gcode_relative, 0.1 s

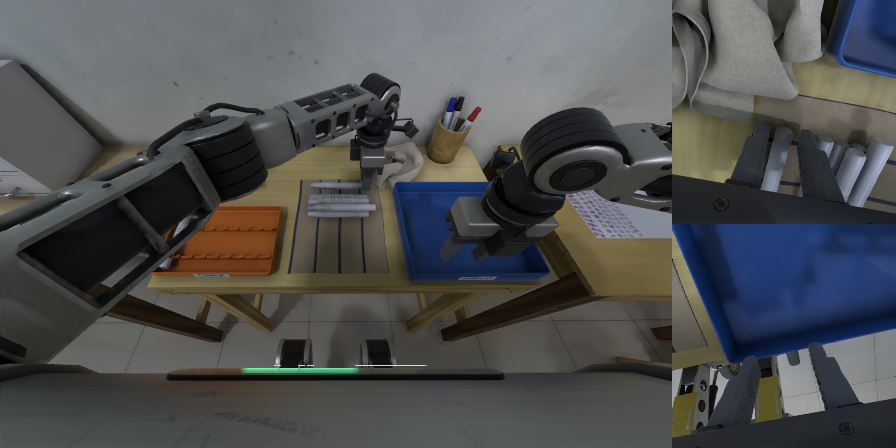R 283 -217 95, 0 0 -100, -1 -100 0, 45. L 521 -77 27, 0 0 -100, -100 1 0, 27. Base. Head 0 56. Camera 111 0 441, 56 0 -83, 0 -100 0

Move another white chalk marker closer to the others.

T2 G91 G1 X0.0 Y-0.5 Z-4.2
